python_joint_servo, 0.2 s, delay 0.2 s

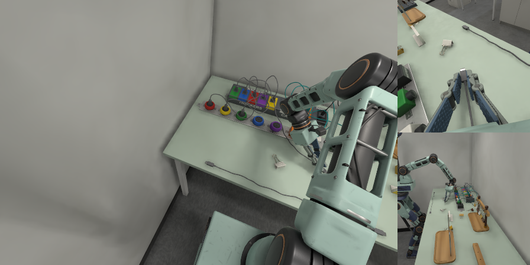R joints 9 65 15 86 -58 78 -22, 474 -177 49, -37 -69 -62, -88 48 0, 15. Torso joints 359. Base. Camera -13 163 725, 53 22 -82, 38 -92 0
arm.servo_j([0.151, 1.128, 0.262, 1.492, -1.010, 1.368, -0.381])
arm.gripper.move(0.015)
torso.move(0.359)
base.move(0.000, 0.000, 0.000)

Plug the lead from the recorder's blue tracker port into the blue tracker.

arm.servo_j([0.293, 0.925, 0.386, 1.503, -0.827, 1.384, -0.455])
arm.gripper.move(0.000)
